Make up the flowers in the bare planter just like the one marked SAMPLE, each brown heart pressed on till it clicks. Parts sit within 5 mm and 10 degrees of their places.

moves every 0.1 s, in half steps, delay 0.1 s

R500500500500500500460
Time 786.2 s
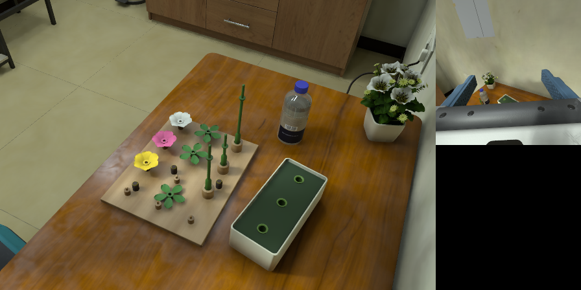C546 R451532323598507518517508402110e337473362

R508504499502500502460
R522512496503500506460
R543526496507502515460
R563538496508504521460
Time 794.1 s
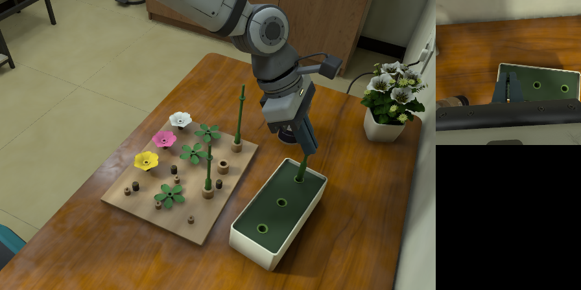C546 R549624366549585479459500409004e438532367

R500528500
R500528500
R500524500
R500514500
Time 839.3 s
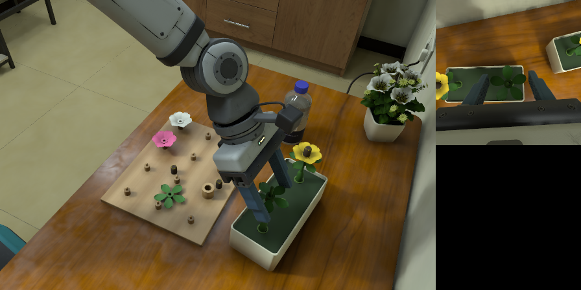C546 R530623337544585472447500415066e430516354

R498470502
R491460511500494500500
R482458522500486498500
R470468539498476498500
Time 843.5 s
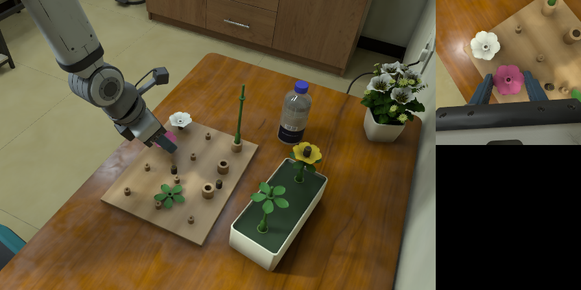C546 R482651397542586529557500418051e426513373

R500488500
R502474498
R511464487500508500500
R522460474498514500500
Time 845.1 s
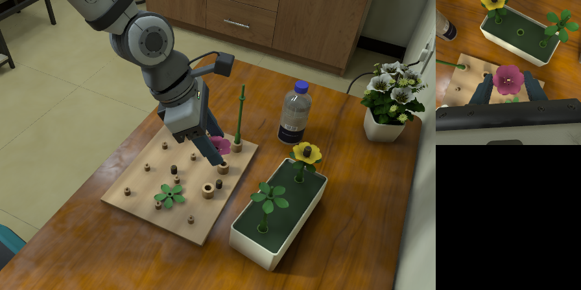C546 R510622362548587495493498400051e418502360

R548466440500534498500
R548468440500534496500
R546472442500534496500
R543474446500534496500
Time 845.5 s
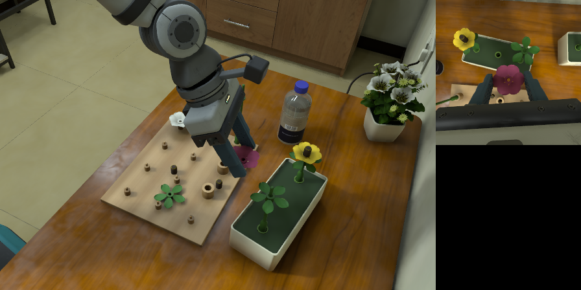C546 R520615350547587483468499405051e421504357

R538482453500530498500
R530492463500522498500
R518504478500514498500
R507512491
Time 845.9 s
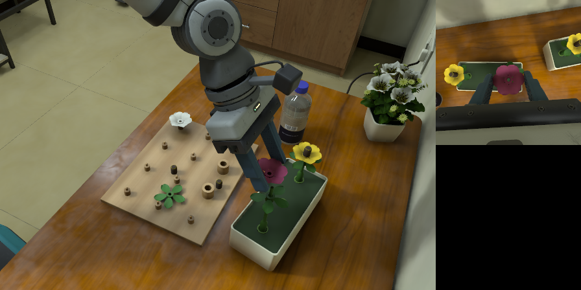C546 R528611339544586474449500414051e424508354

R502508498500502500500
hold
R500500500
hold
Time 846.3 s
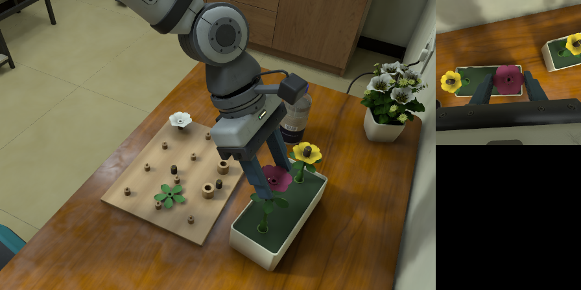C546 R529612338543586473446500416051e426510354

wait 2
R500502500
R500506500
R500510500
R500516500
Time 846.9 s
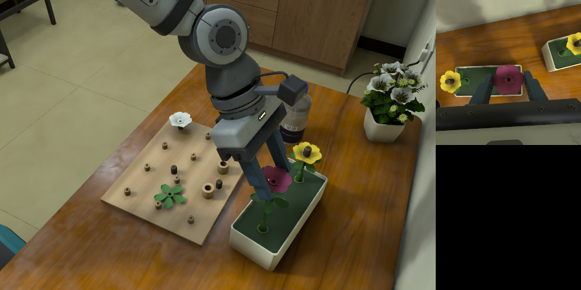C546 R529613338543586473446500416051e426510354

R500520500
R500524500
R500522500
R500514500
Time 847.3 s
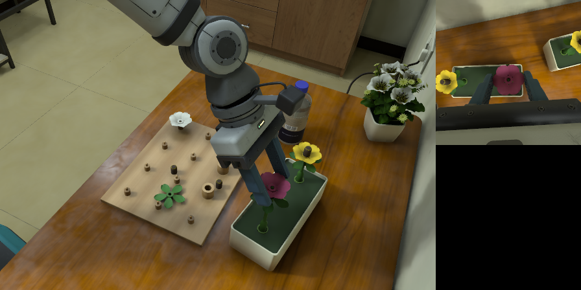C546 R529617338543586473446500416051e428512354

hold
hold
R500500500500500500509
R500498500
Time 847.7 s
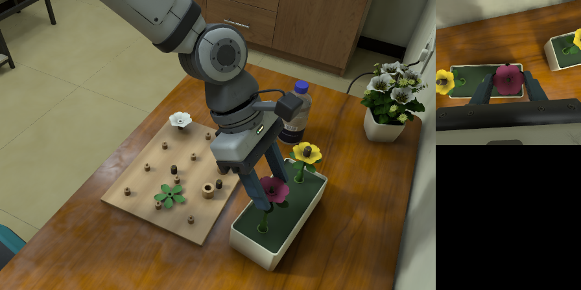C546 R529619338543586473447500416051e428513354

hold
R500494500
R500484500
R498474502
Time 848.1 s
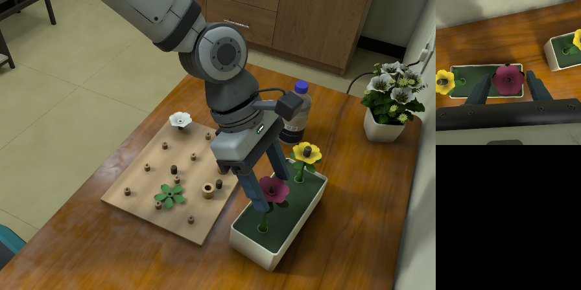C546 R529618338543586473446500416060e428513354

R493472505
R487478511500502500500
R474490524500506500500
R458504540500510500500
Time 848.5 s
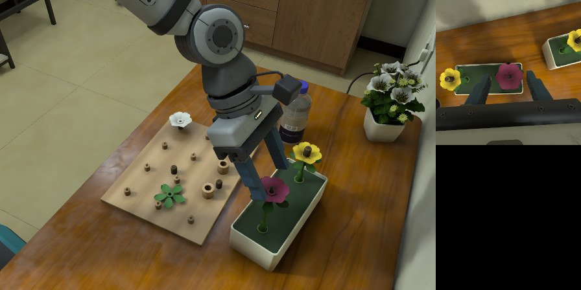C546 R528614339543586473446500416060e426510355

R443518555500514500500
R434526562500516500500
R432534564498516502500
R432538564498516502500
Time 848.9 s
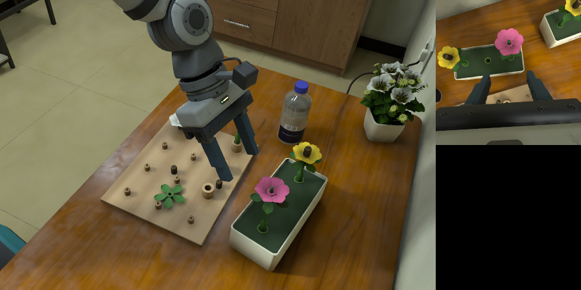C546 R515618352540586468437501422060e422506361

R432544564500516500500
R434546562500516500500
R436550560500514500500
R438554559500514500500
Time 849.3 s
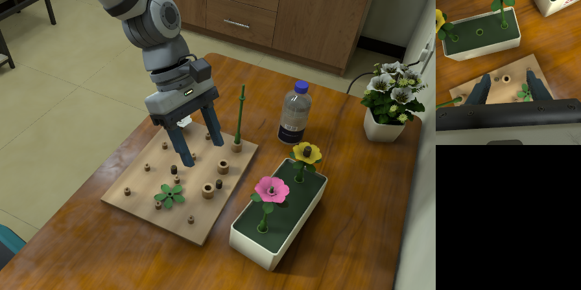C546 R503626363537586464430500429060e420506371

R443558553500514500500
R452558546502512500500
R465554533502508500500
R476550522500504502500
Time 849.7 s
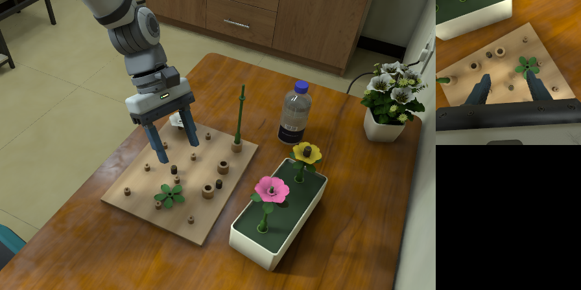C546 R490639376533586461423501436060e421510380

R487538511
R495526506500502500500
R498512500
R500504500
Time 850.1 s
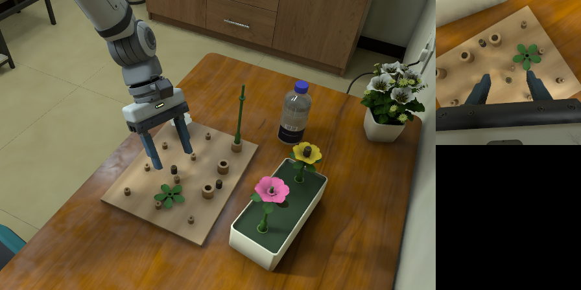C546 R487646378532586460422500438060e424515384

hold
hold
R500514500500500500461
R500530500
R500534500
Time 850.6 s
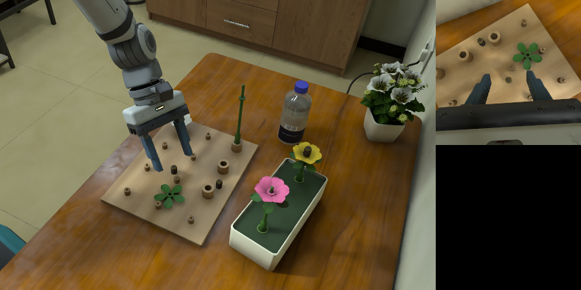C546 R487647378532586460422500438060e424517385

R502528500
R500514502
R500506500
R500500500
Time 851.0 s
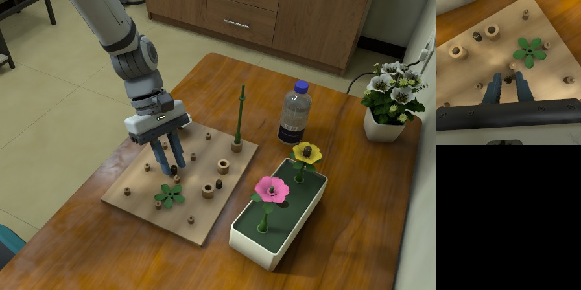C546 R488653378532586460422500438021e427521386

hold
R500498500500500500479
hold
hold
R500500500
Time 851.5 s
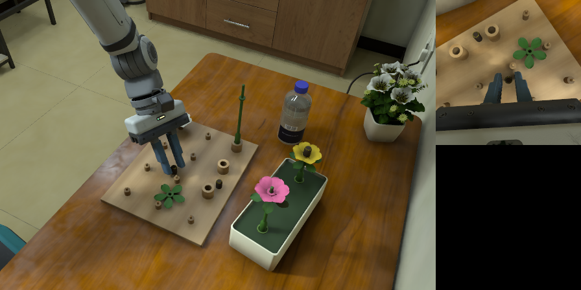C546 R488653378532586460422500438021e427521386

hold
hold
R500498500
R500486500
R502470498500498500500
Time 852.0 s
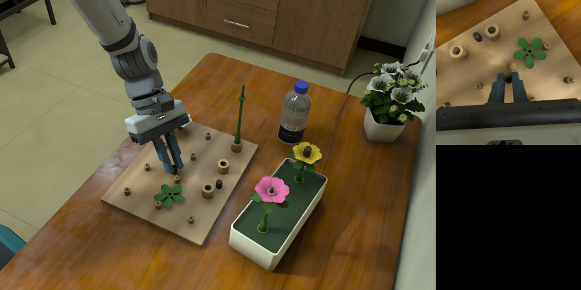C546 R488653378532586460422500438012e427521386

R513454487500496500500
R526444474500492500500
R540434459500488500500
R551426448500486500500
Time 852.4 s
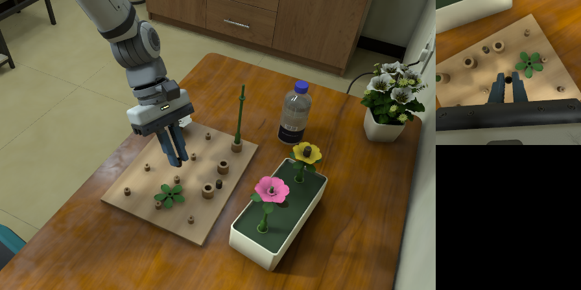C546 R492643374534586461425500434012e424515382

R557424443500486500500
R559426443500484500500
R560430441500484500500
R562430439500484500500
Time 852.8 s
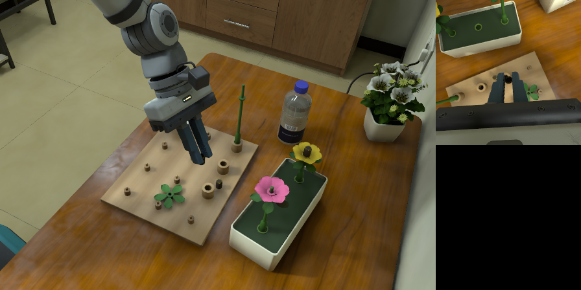C546 R503627362538586465432500426012e421507371

R564434438500484500500
R566440438500484500500
R562450439500484498500
R555462445500486498500
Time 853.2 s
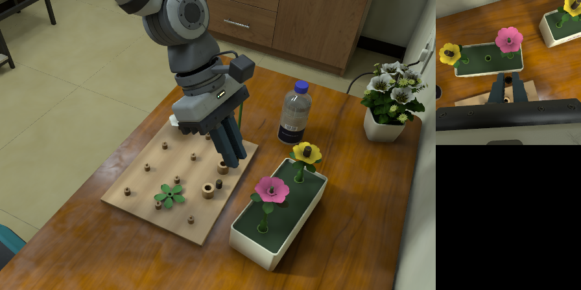C546 R515615351540586469440500420012e421504362

R544478456500490500500
R535494467500494500500
R520506480
R509510491
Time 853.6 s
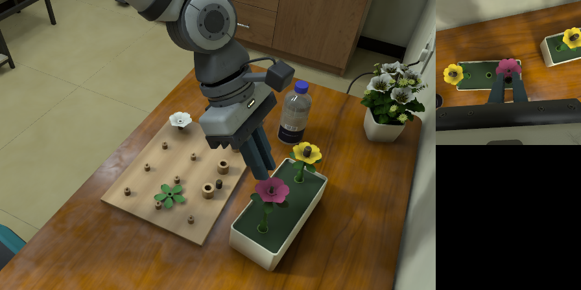C546 R525610341543586473446500416012e423506355

R500508498
hold
hold
hold
R508500497
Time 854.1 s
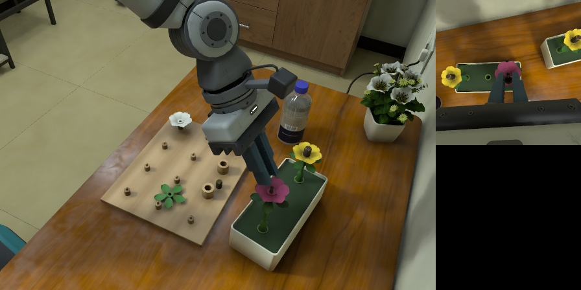C546 R526612340543586473446500416012e424508355

R515502493
R515506493
R509508495
R504510496
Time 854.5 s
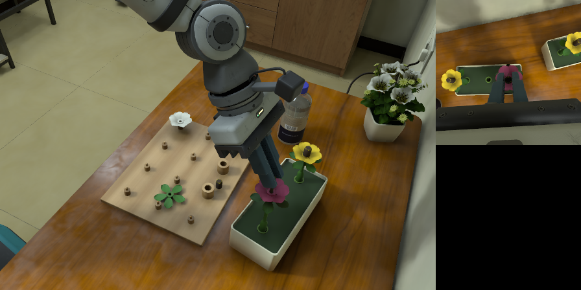C546 R528612339543586473446500416012e425509354

R502514498
R500518500
R500520502
R498520502
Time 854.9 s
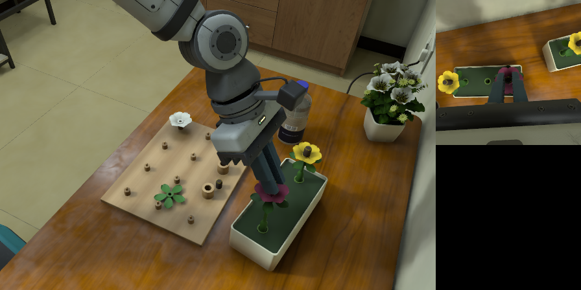C546 R529615338543586473446500416012e427511354

R498528500
hold
hold
hold
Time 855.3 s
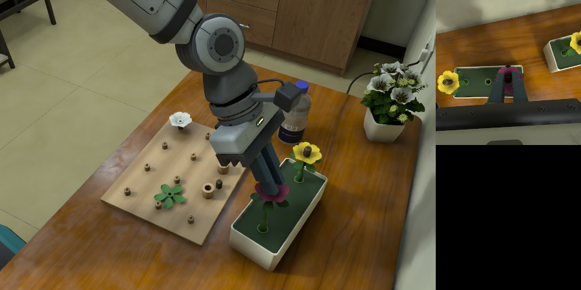C546 R529616338545585473446501416012e427512354

R498516498
R498506498
R500500498
R500492500
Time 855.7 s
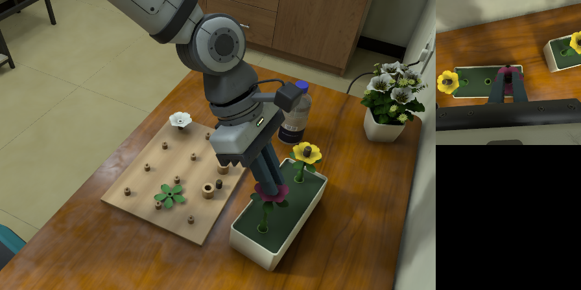C546 R529616338544585473446501416012e427511354

hold
hold
R498498500
hold
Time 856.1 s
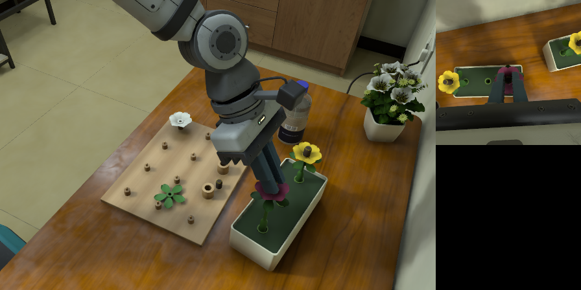C546 R529615338543586473446500416012e427511354

hold
hold
R500500500500500502500
R500494500
R500486500
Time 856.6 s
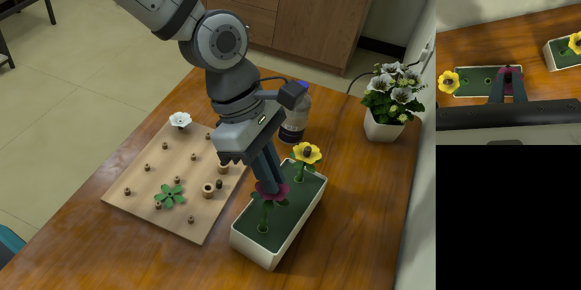C546 R529615338543586473446500416012e427511354

R498486500
R498496500
R500508500
R500516500
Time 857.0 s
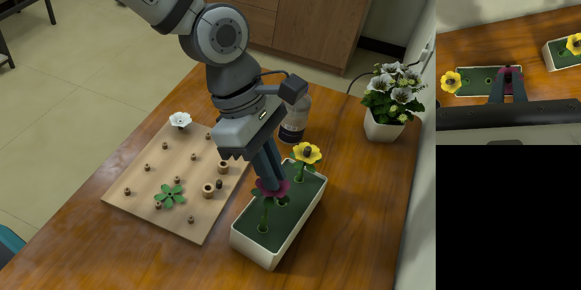C546 R529613338543586473446500416012e426510354

R500520500
R498522500
R498522500
R498528500
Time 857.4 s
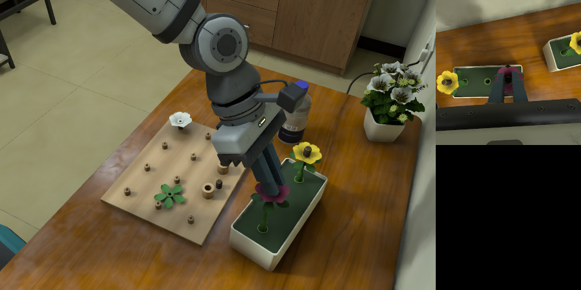C546 R529616338543586473446500416012e427512354

R500532500
hold
hold
hold
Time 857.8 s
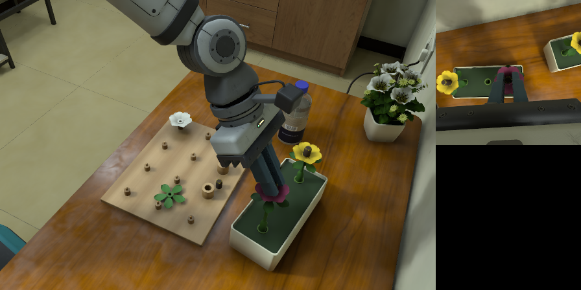C546 R529616338544585472446500416012e428512354

R498518498
R498508498
R498500498
R498494500
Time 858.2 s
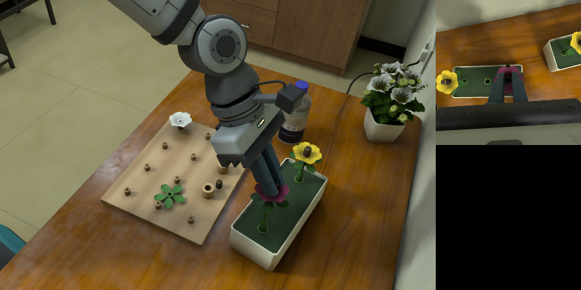C546 R529616338543586473446500416012e427512354

R500492500
hold
hold
hold
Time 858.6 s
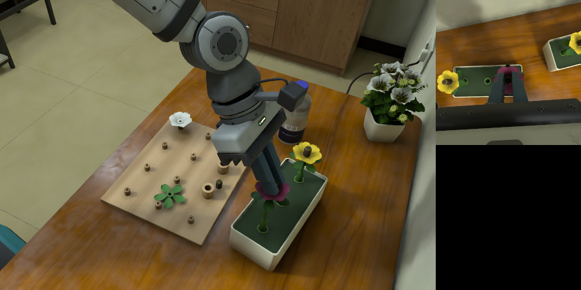C546 R529615338543586473446500416012e427512354

R498490500
R498482500
R498488500
R500504500
R500516500
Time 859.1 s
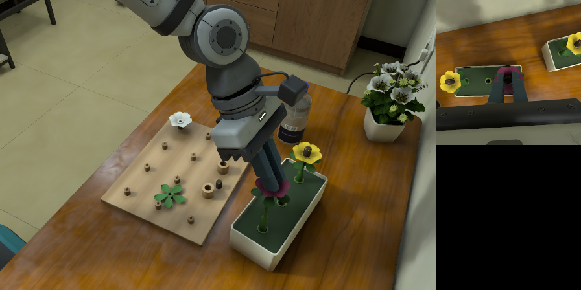C546 R529613338543586473446500416012e426510354

R500520500
R498522500
R500524500
R498530500
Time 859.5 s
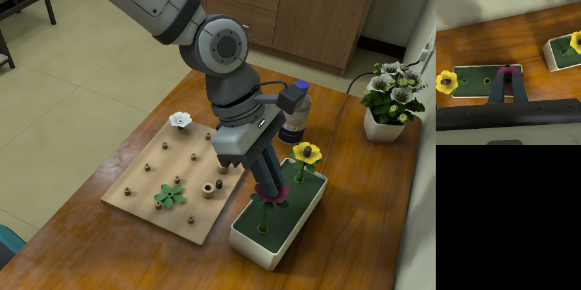C546 R529616338543586473446500416012e427512354

R498536500
R498538500
hold
hold
